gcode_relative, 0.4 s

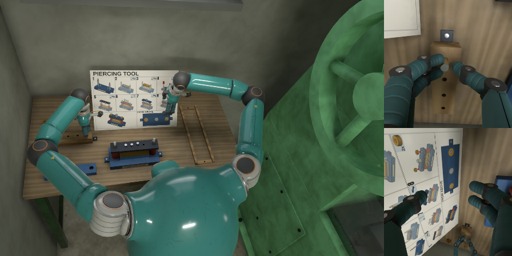R 527 -135 203, 33 7 -94, -93 16 -32, 60, tips 0 -39 145, 12 38 147, -12 38 146. L 561 233 71, 1 -1 -100, -99 15 -1, 12, tips 0 14 145, 12 -14 147, -12 -15 146. Base. Camera -326 287 1216, 52 -37 -77, -38 -91 18

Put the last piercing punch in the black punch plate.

T1 G91 G1 X0.0 Y0.0 Z0.0 A0.0 B0.0 C0.0 S61.2
T2 G91 G1 X0.0 Y0.0 Z0.0 A0.0 B0.0 C0.0 S0.3
T2 M100 (thumb) 0.0 -5.6 0.0
T2 M100 (index) 0.0 5.3 0.1
T2 M100 (middle) 0.0 4.7 0.0
